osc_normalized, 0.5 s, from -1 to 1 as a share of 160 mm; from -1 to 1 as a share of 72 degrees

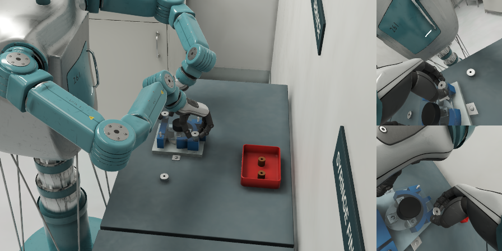R 472 -42 73, 1 0 -100, 93 36 1, 20, tips 15 29 124, 24 63 125, 7 63 125. L 369 45 73, -1 0 -100, 95 30 -1, 19, tips 17 -30 124, 24 -64 126, 7 -64 125. Base. Camera 600 -1296 1062, -9 79 -61, 99 12 0

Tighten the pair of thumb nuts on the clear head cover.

[-0.003, -0.006, 0.000, -0.004, 0.005, 0.570, 0.44, 0.001, -0.028, 0.002, 0.000, 0.018, -0.001, 0.000, 0.018, -0.001, -0.002, 0.007, 0.001, 0.003, -0.004, 0.570, 0.43, 0.000, 0.026, 0.001, 0.000, -0.029, 0.002, 0.000, -0.025, 0.001, 0.000, 0.000, 0.000]
